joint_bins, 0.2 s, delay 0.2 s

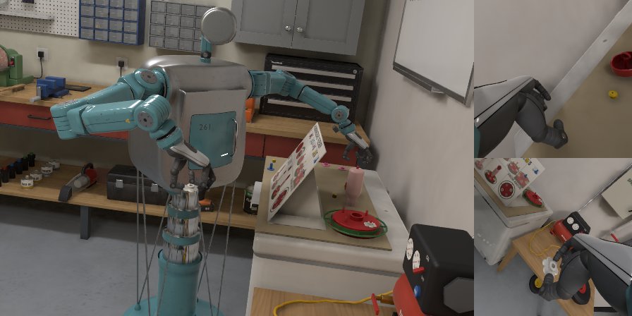R joints 59 71 -41 98 100 -74 -33, 471 -357 227, 0 0 -100, 59 81 0, 19, tips 17 22 106, 17 69 108, 7 43 68. L joints 101 116 -115 88 88 -34 3, 263 700 85, -1 -3 -100, -87 -49 2, 31, tips 15 -15 107, 16 -79 107, 6 -44 74. Torso joints 353. Base. Camera 1366 -1091 682, -68 67 -29, 67 73 10

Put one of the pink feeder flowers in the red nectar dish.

128 128 128 128 128 128 128 45 128 128 128 128 128 128 128 128 128 126 134 122 116 123 137 143 81 128 128 128 128 128 128 128 128 128 128 128 128 128
